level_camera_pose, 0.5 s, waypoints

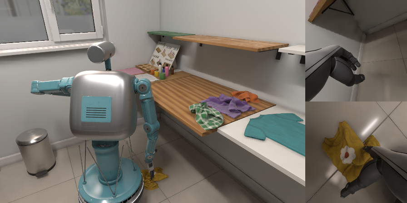R -71 1211 1295, -36 64 67, 34 76 -55, 96, tips 15 -6 125, 27 143 98, 4 153 102. L -543 753 1529, 6 100 1, -42 3 -91, 23, tips 15 -28 124, 21 -67 126, 4 -66 125. Base. Camera 1328, -1 41 91, 100 2 0
R482803574464564567534576445096t500500500i500500500m500500500 L364688632506600501458503409023t500500500i500500500m500500500 B500500500

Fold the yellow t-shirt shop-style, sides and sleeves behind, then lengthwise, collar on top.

R481804573464566566534575444096i500501498 Lm500499500
